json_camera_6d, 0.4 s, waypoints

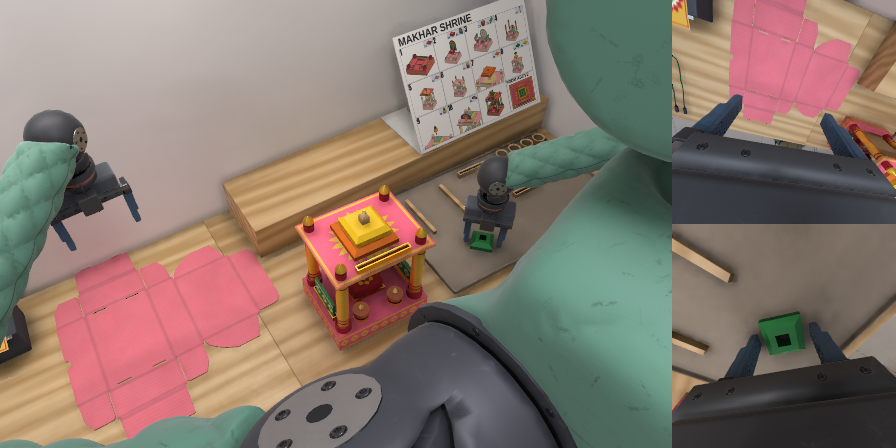R 359 36 1327, 4 67 74, 96 17 -22, 68. L -425 8 994, 4 67 74, 83 -43 35, 110. Base. Camera 1043, -4 -67 -74
{"right": {"position": [0.359, 0.036, 1.327], "rotation": [0.275, -0.719, 0.638, 0.960, 0.175, -0.217], "gripper": 0.068}, "left": {"position": [-0.425, 0.008, 0.994], "rotation": [-0.557, -0.598, 0.576, 0.829, -0.434, 0.352], "gripper": 0.110}, "base": [0.000, 0.000, 0.000]}

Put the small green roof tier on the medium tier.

{"right": {"position": [0.359, 0.036, 1.328], "rotation": [0.274, -0.717, 0.641, 0.961, 0.174, -0.216], "gripper": 0.028}, "left": {"position": [-0.425, 0.008, 0.993], "rotation": [-0.558, -0.599, 0.574, 0.829, -0.435, 0.351], "gripper": 0.110}, "base": [0.000, 0.000, -0.001]}
